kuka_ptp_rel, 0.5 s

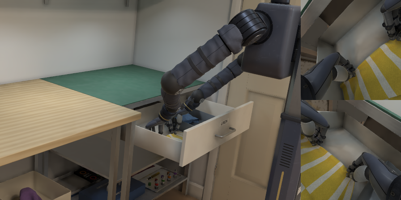R joints 48 25 -100 65 33 -17 62, 511 -78 628, -14 21 -97, 93 37 -5, 0, tips 14 37 126, 20 51 126, 4 51 125, -12 47 122, -28 49 109. L joints 42 22 -93 72 16 -53 83, 492 97 627, -14 3 -99, -99 -3 14, 0, tips 15 -38 126, 21 -53 126, 3 -49 127, -12 -47 122, -28 -49 110. Torso joints 733. Base. Camera -491 1508 1336, 57 -77 -28, -78 -61 9

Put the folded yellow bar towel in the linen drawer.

R: PTP_REL {A1 1.52, A2 2.93, A3 0.75, A4 6.33, A5 -0.86, A6 -3.57, A7 1.11}
R: SET_thumb({thumb_x -0.2, thumb_y 0.0, thumb_z 0.7})
R: SET_index({index_x 0.0, index_y 0.1, index_z 0.3})
R: SET_middle({middle_x 0.1, middle_y 0.1, middle_z 0.4})
L: PTP_REL {A1 1.11, A2 2.24, A3 0.82, A4 5.71, A5 0.84, A6 -3.69, A7 -0.50}
L: SET_thumb({thumb_x 5.2, thumb_y -35.0, thumb_z -21.7})
L: SET_index({index_x -1.6, index_y 19.1, index_z -9.8})
L: SET_middle({middle_x 1.1, middle_y 11.2, middle_z -6.2})
